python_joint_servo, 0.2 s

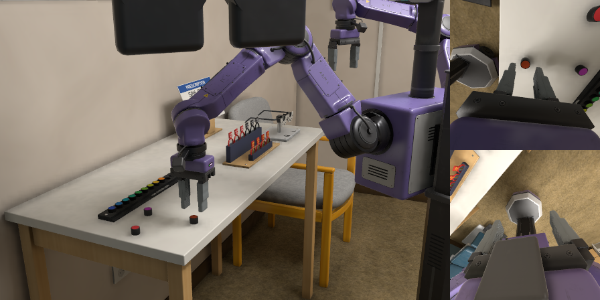R joints 149 24 70 84 95 130 -170, 415 -80 1094, 0 0 -100, 0 -100 0, 94. L joints 153 17 -79 103 46 -69 -135, 192 656 848, 1 0 -100, 86 50 0, 37. Torso joints 558. Base. Camera -726 1169 1309, 80 -53 -30, -56 -83 -2
right.servo_j([2.593, 0.413, 1.221, 1.459, 1.651, 2.264, -2.974])
right.gripper.move(0.094)
left.servo_j([2.677, 0.294, -1.376, 1.800, 0.810, -1.196, -2.352])
left.gripper.move(0.037)
torso.move(0.558)
base.move(0.000, 0.000, 0.000)

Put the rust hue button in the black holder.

left.servo_j([2.679, 0.299, -1.383, 1.802, 0.804, -1.190, -2.362])
